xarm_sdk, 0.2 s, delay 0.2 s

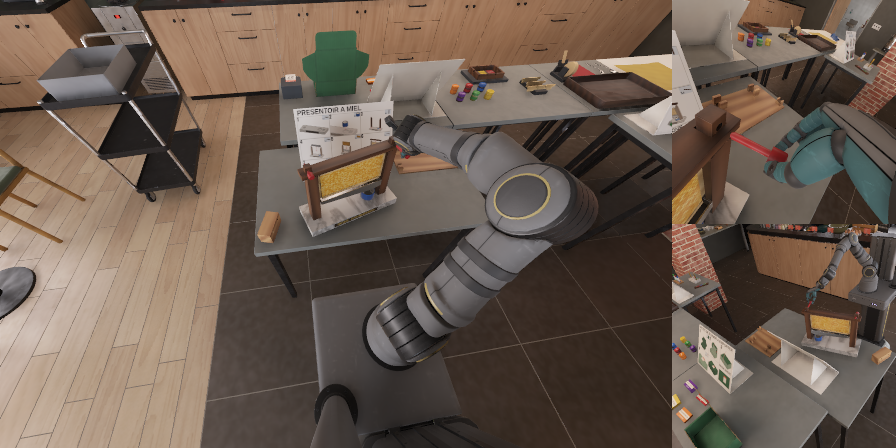R 553 -169 286, 40 12 -91, 28 -96 0, 5, tips 13 27 104, 13 52 105, 6 37 53. Base. Camera 9 148 772, 54 -8 -84, -15 -99 0
arm.set_servo_cartesian([552.6, -168.9, 285.8, -179.9, -24.6, 16.5])
arm.set_gripper_position(53)
arm.move_thumb(12.7, 26.7, 104.0)
arm.move_index(13.2, 51.7, 104.8)
arm.move_middle(5.8, 37.0, 53.1)
base.move(0.0, 0.0, 0.0)

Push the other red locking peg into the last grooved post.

arm.set_servo_cartesian([567.0, -162.8, 285.9, -180.3, -23.5, 14.4])
arm.set_gripper_position(0)
arm.move_thumb(13.9, 39.4, 100.1)
arm.move_index(14.4, 39.8, 100.9)
arm.move_middle(5.7, 37.0, 53.7)
base.move(-0.1, 0.0, 0.0)
